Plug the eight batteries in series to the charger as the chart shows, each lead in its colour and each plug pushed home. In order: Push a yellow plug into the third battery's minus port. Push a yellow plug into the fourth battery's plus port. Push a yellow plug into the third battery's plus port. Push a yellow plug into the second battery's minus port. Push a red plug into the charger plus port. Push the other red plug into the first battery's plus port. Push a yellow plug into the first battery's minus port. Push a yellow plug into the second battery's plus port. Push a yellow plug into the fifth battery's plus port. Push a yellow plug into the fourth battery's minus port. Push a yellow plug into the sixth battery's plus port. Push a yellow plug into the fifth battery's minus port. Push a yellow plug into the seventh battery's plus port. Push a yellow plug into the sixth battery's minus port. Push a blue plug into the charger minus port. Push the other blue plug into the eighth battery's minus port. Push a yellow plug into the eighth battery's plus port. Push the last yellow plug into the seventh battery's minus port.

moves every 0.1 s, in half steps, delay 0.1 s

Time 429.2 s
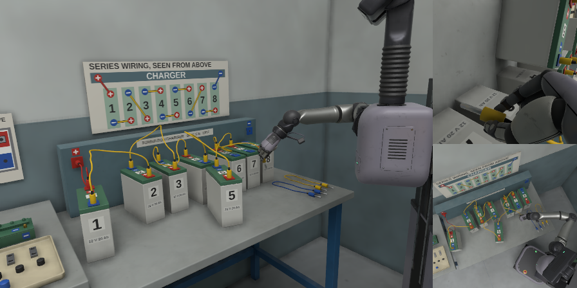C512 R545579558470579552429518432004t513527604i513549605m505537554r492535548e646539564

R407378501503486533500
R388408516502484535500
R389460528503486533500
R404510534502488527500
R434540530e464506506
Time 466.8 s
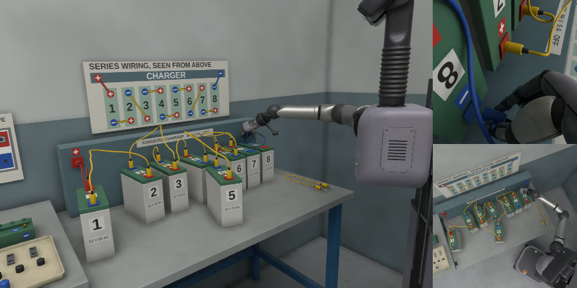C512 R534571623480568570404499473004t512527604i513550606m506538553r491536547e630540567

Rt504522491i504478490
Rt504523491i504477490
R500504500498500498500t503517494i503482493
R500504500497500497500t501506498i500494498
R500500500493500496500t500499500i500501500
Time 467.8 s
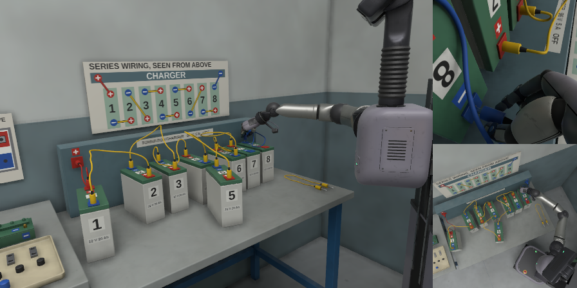C512 R534570623482573566404500473009t512524604i513554606m506538553r491536547e629540567

Ri500502500m500499506r501498507
R500490498m500500504
Rr500500503
Rm500500502r500500502
Rm500500502
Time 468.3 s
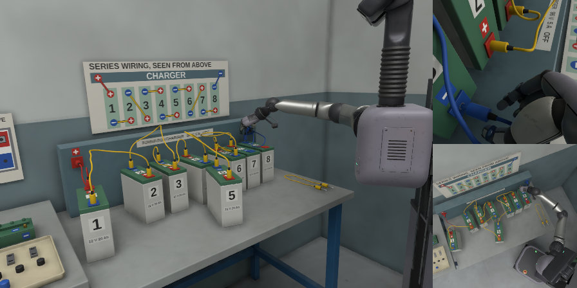C512 R534566623482575564404500473014t512521604i513558606m506537559r492534554e628539567

Rt500504500i500494499m500500503
R500498500496500499500t500505500
R498498500494500499500i500494500
R498498500492500498500t500504500i500496500
R498498500493500496500t500504500i500496500
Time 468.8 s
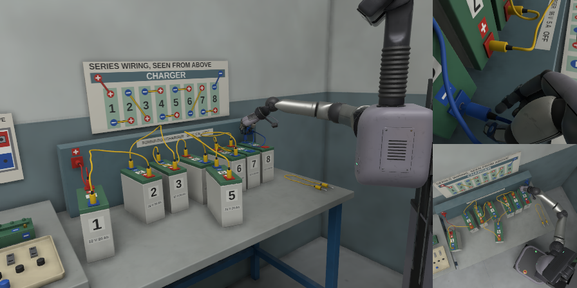C512 R534566623483576562404500473006t512526604i513552605m506537562r492534555e627539567

R500498500491500496500t500504500i500495500
R498498500490500498500t500504500i500497500
R500500500492500498500t500502499i500498499
R500504498t501507498i501493498m500500499r500500499
R500510498t501510497i502490497m500500497r500500497
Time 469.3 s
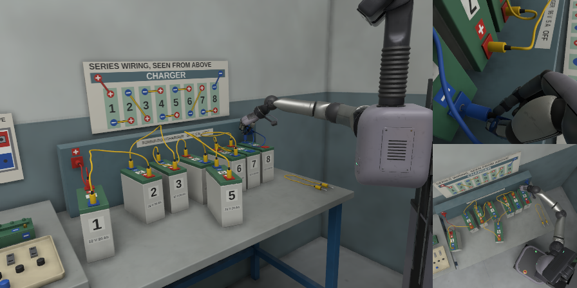C512 R534566624484580558404500473000t512530604i513547605m506537562r492534555e625539567

R501514496t501506498i501494498
R501520496i501494498m500500497
R500524498t501507498i501493497m500500497r500500498
R500528498t502508498i501491497r500500498
R502532498t503509498i502490497m500500497r500500498
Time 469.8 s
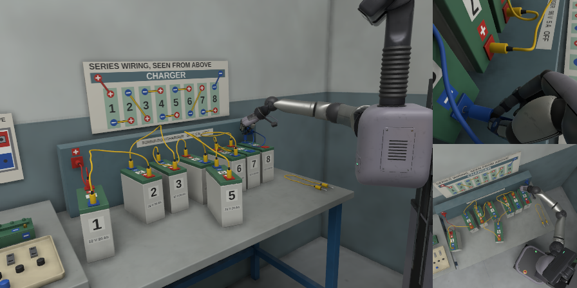C512 R534568623483580558404499473000t511531604i514546605m506537558r492534552e625539567

R502536500t503510497i502490496r500500498
R502540500m500500497r500500498
Rt504511497i502489496r500500498
Rm500500498r500501498
hold
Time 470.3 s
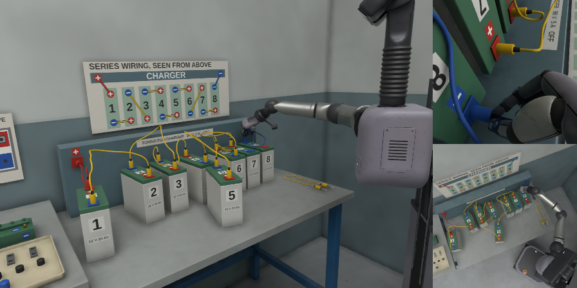C512 R534570623483580558404498473000t510531604i514546605m506537554r492534549e625540567

hold
R500520500m500501499r500501499
Rt504509497i502490496
R500518500t504508497i502491497
R500508498t503502499i500498499m500500502r500500502
R503490497t503490501i499511501m500499506r500499504
R505460485t503482500i499519500m500499505r500499507
R513428472497500497500t502481500i499521500m499499507r500499507
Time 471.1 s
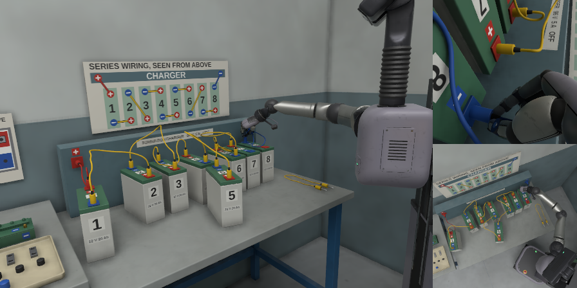C512 R534570623483580557404499473000t511530604i513548605m506537555r492535549e625539567

R539410454489498493500t501488500
R573416441476496488500t500495500i500505500
R606444438463494483500
R631474438452492479500
R641502438444488475500
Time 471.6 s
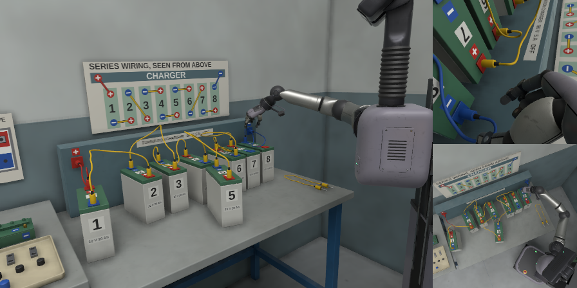C512 R543557615487587548404502472027t513512604i513567605m505536562r492534556e632536567

R644520434438488474500
R639536431436488473500
R632548425435488471500
R624562422435486471500
R617572420433486470500
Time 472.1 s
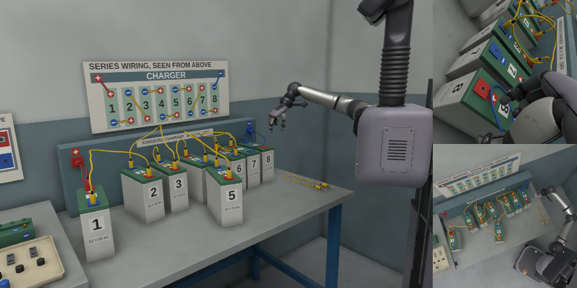C512 R571561601501599510407505463027t513512604i513567606m505536562r492534556e647537564

R609584418435488471500
R599594416435488471500
R589604414436488473500
R579612413438490474500
R567620415442490475500
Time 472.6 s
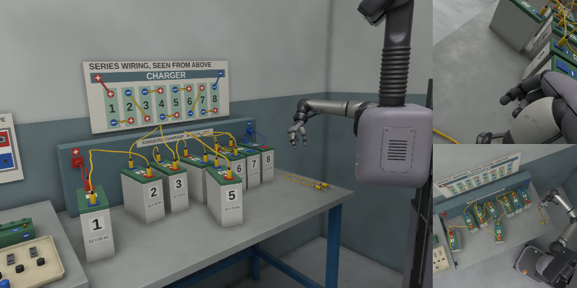C512 R594578583522592468412505453027t513512604i513567606m505536562r492534556e656538560

R555628420448492476500
R541628436459494482500
R529622453472496487500
R518600473483498492500e450506523
R509574486
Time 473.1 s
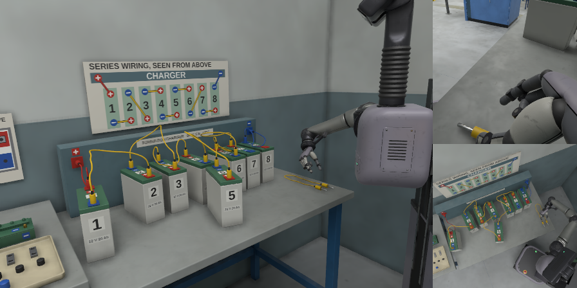C512 R605603568537573442415500447027t513512604i513567606m505536562r492534556e653540561

R504544493
R503522497
hold
hold
hold
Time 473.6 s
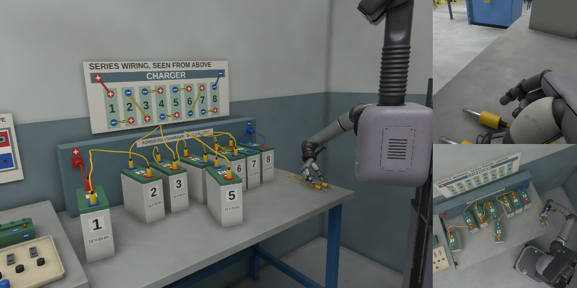C512 R606612567538570439415500447027t513512604i513567606m505536562r492534556e648540563

hold
R495514487502498500500t500505500i500495500
R491528475504496501500
R491534475t500505500i500495500
R493528484t500504500i500494500
Rt500504500i500494500
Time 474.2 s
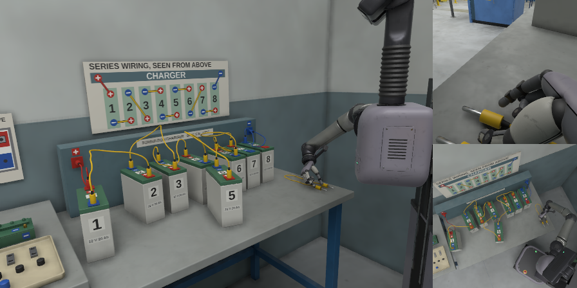C512 R605616564539571441416500445021t513516605i513563606m505536562r492534556e647541564

R498508498t500504500i500494500
Rt500504500i500494500
Rt499504500i500494500
Rt499505500i500493500
Ri500493500
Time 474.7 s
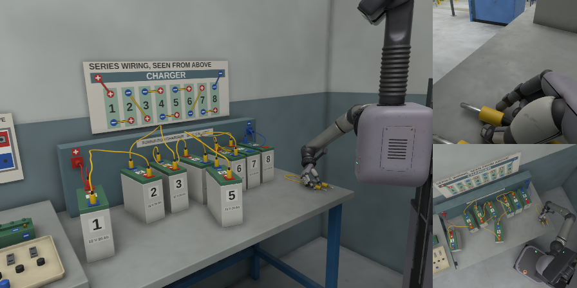C512 R605618564539571441416500445012t513522605i513555606m505536562r492534556e646541564

Rt500505500i501493500
Rt500505500i501494500
R500498498t500508497i501490496r500500499
R500494498t501517494i503482492m500500498r500500497
R501482496t502523490i505476487m500500497
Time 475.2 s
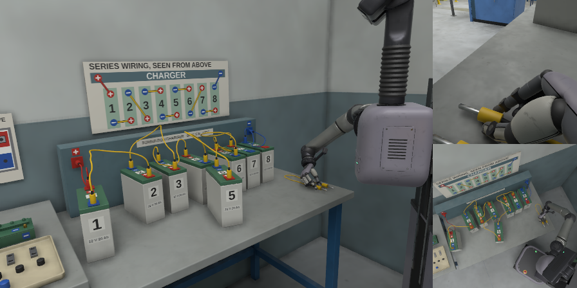C512 R605618564539571441416500445006t513525605i513549607m505536562r492534556e646541564

R501466494t502517494i503485493
R502434492t501511497i501491496m501500497r500500498
R495404493504498499500r500500498
R470384505517492496500t501511497i501488496m500500497r500500498
R442376520535484491500t502514496i502486495r500500498
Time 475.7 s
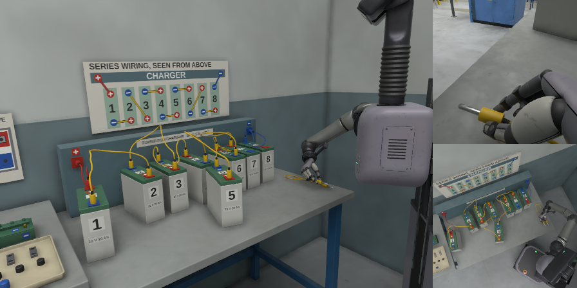C512 R605610563539571442416501445005t513525604i513549605m506537558r492534552e652539562

R416382534553482494500t502516495i503484494m500500497r500500498
R402392541568484497500t502519493i503482492r500500498
R402406543576488507500t503521492i504480491m500500498r500500498
R409416541580494516500t502514496i500486495m500501498r500501498
R418424537581498524500t504509498i497489496
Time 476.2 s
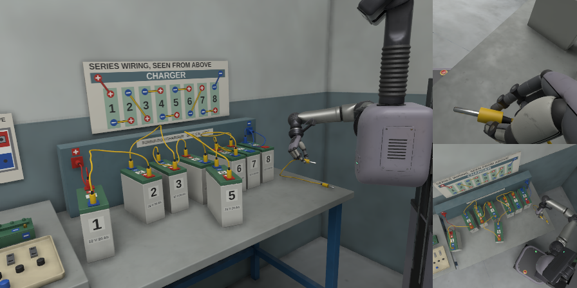C512 R590588570546585474423523441004t511526604i518548606m506537555r492534549e651537562

R425428534579504532500i501489496
R429434531575506540500i502489496r499501499
R434438530572510545500t502511497i502490496
R438442527569512548500
R440444527566512554500t501514496i502488496r500501500
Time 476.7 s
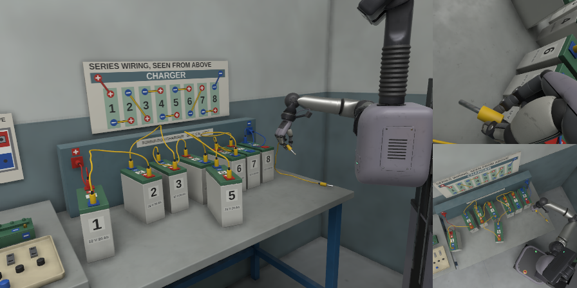C512 R574574579526594523415533459006t514525605i514548606m505538553r491536547e652537562

R443450526563514557500t501516495i502486495
R443452526559512558500t501518494i502483493
R441464532551510555500t501519493i503481491
R442476540543508547500t502521492i504479490
R449492542527506533500t502522491i505478490
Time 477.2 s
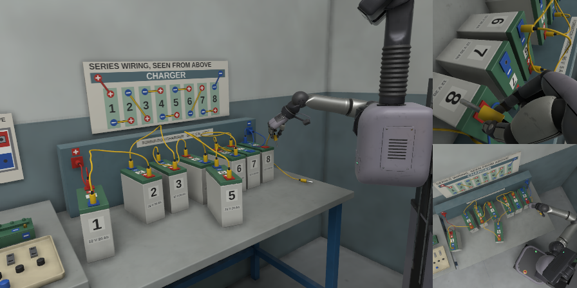C512 R562564587496580560403512478005t514526604i513548606m506538553r491536547e657538559

R461504538516502518500i504479490
R475508527
Rt501515495i503484494m500500499
Rt500509497i502490496
R498500500
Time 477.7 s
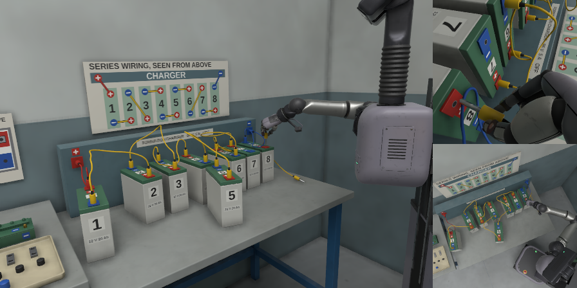C512 R554564594487571569402500481005t514526604i514548606m506538553r491537547e655538560

Ri501489496
hold
hold
hold
R498500502513500499500
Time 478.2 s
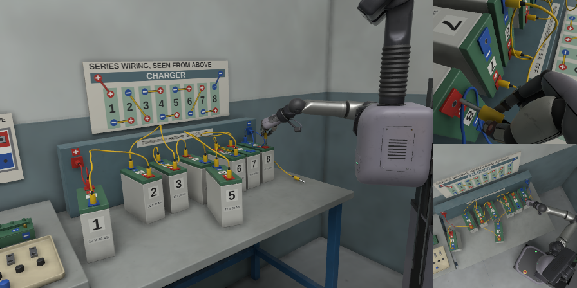C512 R554564594487571570402500481005t514525604i513549606m506538552r491537547e655538560

R497504503525500498500
R498508502526500496500
R498510500519500496500
R498514498511500498500
R498518498
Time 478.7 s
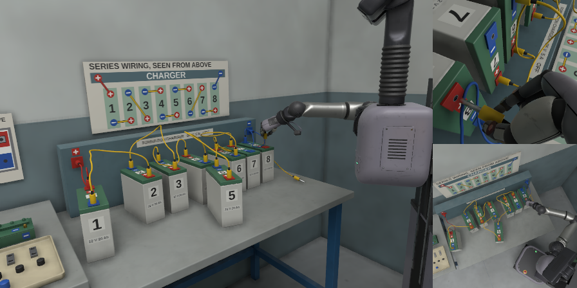C512 R554565595488562577402504482005t514525604i513549606m506538552r491537547e655538560

R498518498
R498516498
R498518498
R498520498
R498522498
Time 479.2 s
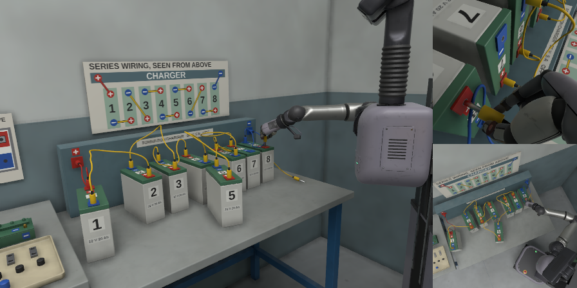C512 R554568595488560579402504482005t514525604i513549606m506538552r491537547e655538560

R500524498
Rt500512497i502487495
Rt502514496i503484494
R500506500t502517495i503482493
Rt503519494i504480492
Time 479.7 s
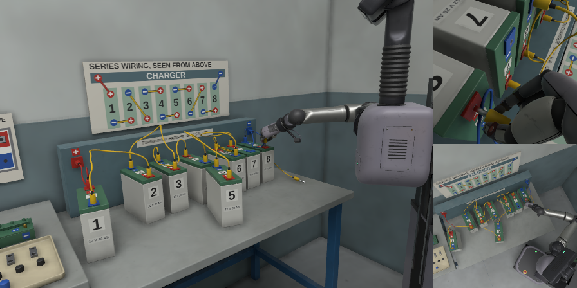C512 R553571595488560579402504481005t512525604i513549605m506538552r491537547e655538560

Rt503521493i504478490
Rt504522492i505478489
hold
R500500500
R500496500
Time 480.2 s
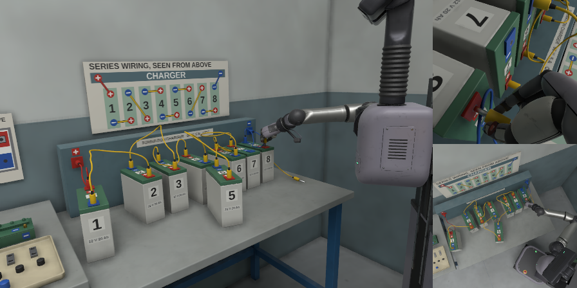C512 R553572595488560579402504481005t512526604i513548605m506538552r491537547e655538560

R500492498
hold
R501492496t502516495i503485494
Rt501514495i502487495
Rt501516495i503485494
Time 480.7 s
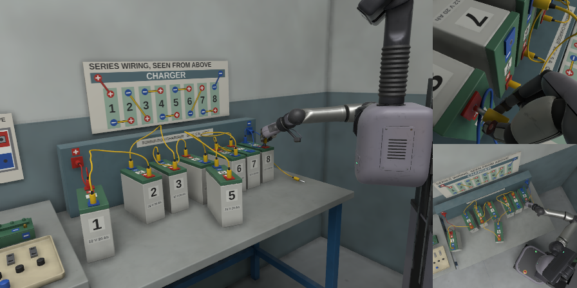C512 R554571595488561579402505481005t514525604i514548605m506538552r491537547e655539560

Rt501519493i503482492
Rt501520492i504480491
Rt501522491i504478489
Rt501519493i503481492
Rt500512496i502488495
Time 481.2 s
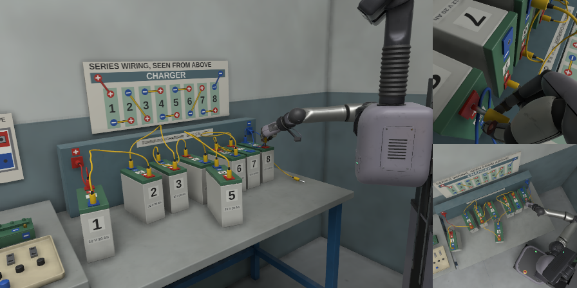C512 R554570595488560579402504482005t514526604i513548605m506538552r491537547e655538560

Rt500510497i501490496
R500502498t501512497i500487495
Rt501510497i501489496
hold
hold
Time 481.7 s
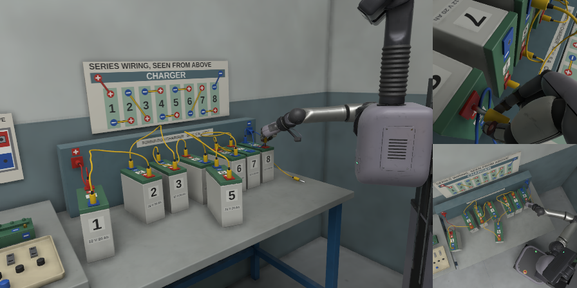C512 R554571594488560579402504482005t513525604i513549605m506538552r491537547e655538560

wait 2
R500502498
R500506498
R500510498
R498514498t501512497i502488496
R500518498t502514496i502486495
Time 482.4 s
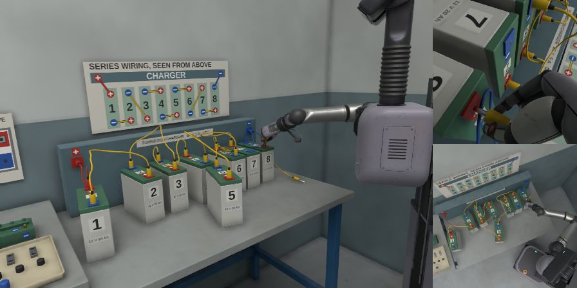C512 R554571594488560579402504481006t513525604i513549605m506538552r491537547e655539560

R500520500t503516495i503484494
R500518500t504518494i504481492
Rt504520493i504479491
Rt504522492i504477490
hold
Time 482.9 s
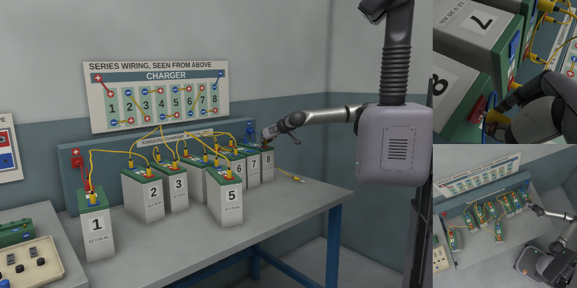C512 R554573594488560579402504481005t512526604i513549606m506538552r491537547e655539560

hold
Ri504477489
Rt504517494i503482492
R500504500495500503500t501506498i501494498
R502500500490500506500t500499500i501501500
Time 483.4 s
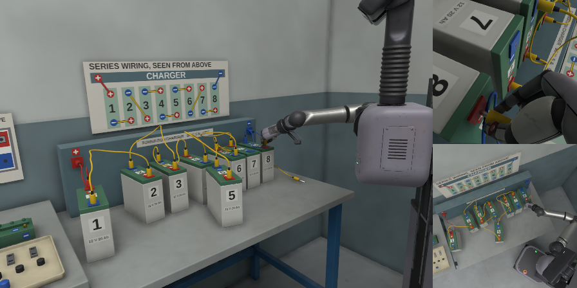C512 R554573594487560579402504481005t512526604i513549606m506538552r491537547e655539560

R502496502487500505500t500498500i500502500
R502486502483500502500t501497500i500503500
R502464502482500500500t501496500i500503500
R500448500482500498500t501495500i500508499m500498503r500499503
R500454500t500498500i499506499m500499506r500498505
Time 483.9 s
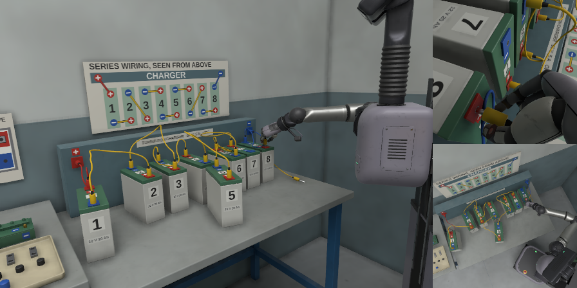C512 R554571595486568572402500481011t512522604i513553606m506537552r491536547e656539560

R498472498492500498500r500498506
Rt500501500i499501500m500500505r500498505
Rm500500505r500499504
Ri500499500
Rm500500502
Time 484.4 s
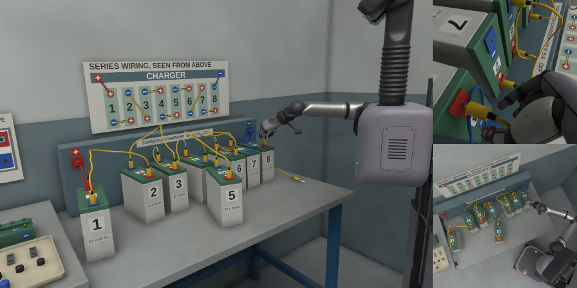C512 R554566595487571569402500481014t512521604i512559605m506536560r491534555e656538560

Rt500503500i500496500m500501501
R498500498496500499500t500504500i500496500
R498498500492500498500i500495500
R498498500488500497500t500504500i500495500
R500498500486498497500t500503500i500495500
R500498500486500497500t500503500i500495500
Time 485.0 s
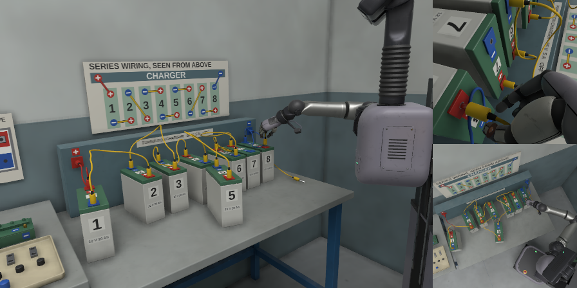C512 R554566595487573567402500482008t512525604i513553605m506537562r491534555e655538560

R500498500486500497500t500503500i500495500
R498500500490500498500t500504500i500496500
R498504500492500498500t500504500i500498500
R498510500t500501500i500497499
R498516498t501504499i501493498m500500499r500500499
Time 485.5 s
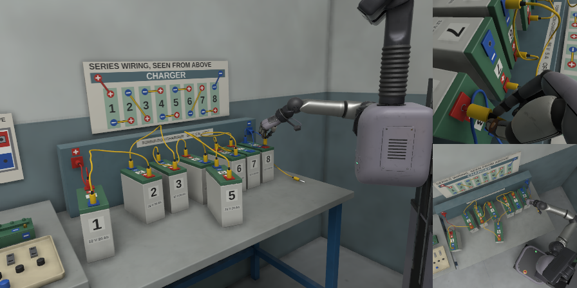C512 R554567595489579560402500481000t512530604i513548606m506537562r491534555e654538561

R500518498t501508497i502490496m500500497r500500497
R500522498t502510496i502489496
R500528500t502511496i502489496m500500497
R500532502t502510497i502489496m500500497r500500498
R502536502r500500498
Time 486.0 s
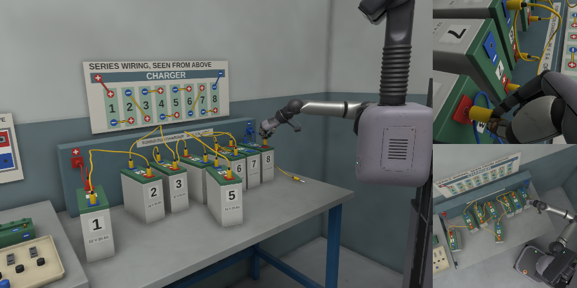C512 R554568594488579560402499481000t511530604i514546605m506537559r491534553e654538561

R502534502i502489496m500500497r500500498
Rr500500498
hold
Rm500500498r500501498
hold
hold
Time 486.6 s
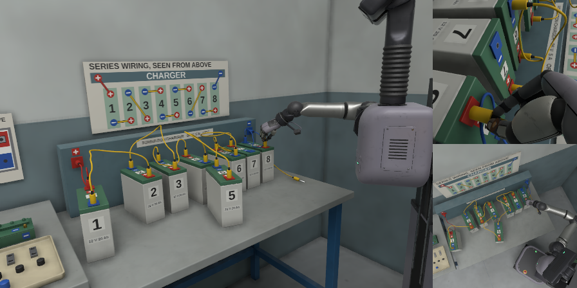C512 R554571594487579560402499481000t511530604i514546605m506537555r491534549e654538561

R500508500t502508498i501492497
R501492496t502497500i500503500m500500502r500499502
R504464484t501486501i499516501m500500503r500499505
R511438472497498497500t501482500i499520500m499499507r500499506
R530446468484490490500t500484500i499519499
R551482475466480480500i500509499r500500503
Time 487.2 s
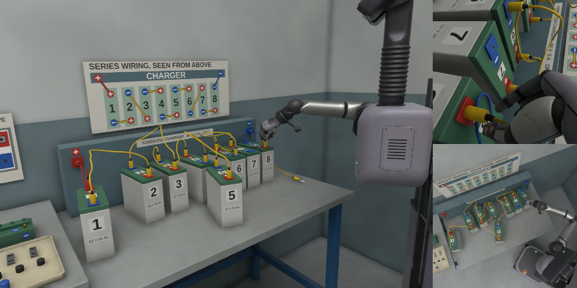C512 R555567593489580559402500481014t512521605i513558606m506537557r491533553e654538561

R567532493451470472500m500501503
R574566509441466470500t500499500
R577586515436462467500
R578594520436462467500
R578598520434462466500
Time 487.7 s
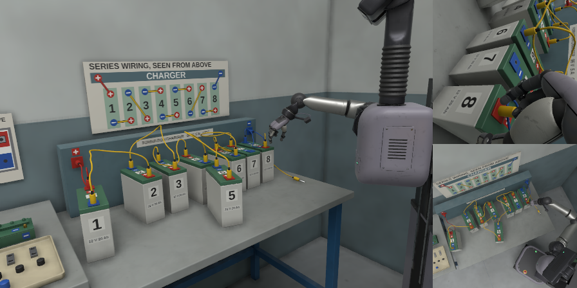C512 R568573591496595530408508462028t512512604i513567605m505537563r491533556e656539560

R577600522434462466500
R577604522435462469500
R573608521439464470500
R558612515452472477500
R541610511467480482500
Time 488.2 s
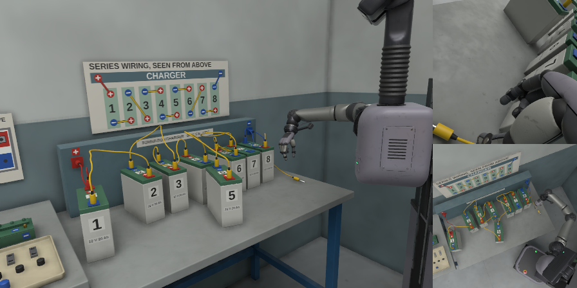C512 R584594594517598486423505436028t512512604i513567605m505537563r491533556e643539565

R523594505
R512570503
R506542501498498498500
hold
hold
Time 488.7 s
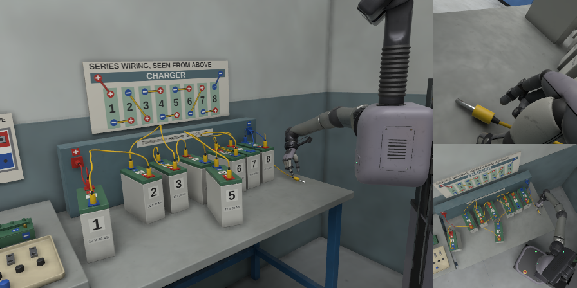C512 R589611595526593474430500429028t512512604i513567605m505537563r491533556e627543567

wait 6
R500496498
hold
hold
hold
R498510481503496503500t501504500i500496500
